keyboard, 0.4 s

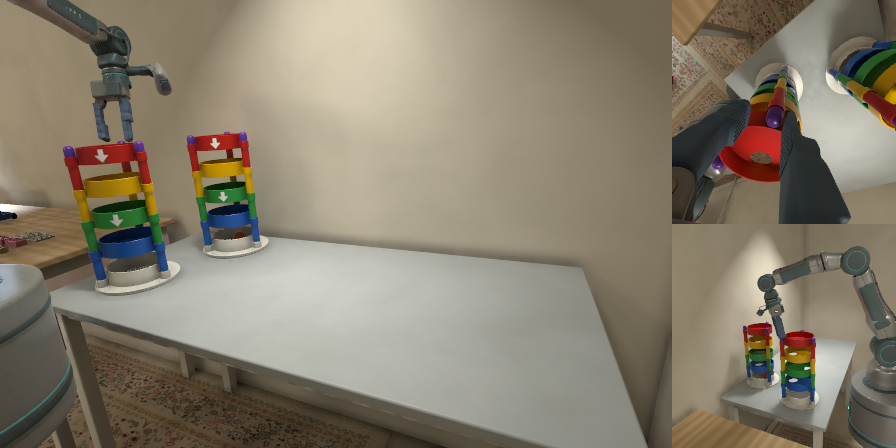R -576 19 1040, 6 98 -20, 97 -1 23, 42. Base. Camera 397, -2 28 96, 100 6 0

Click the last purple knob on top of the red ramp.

> a4 r43 w32 i6 j2
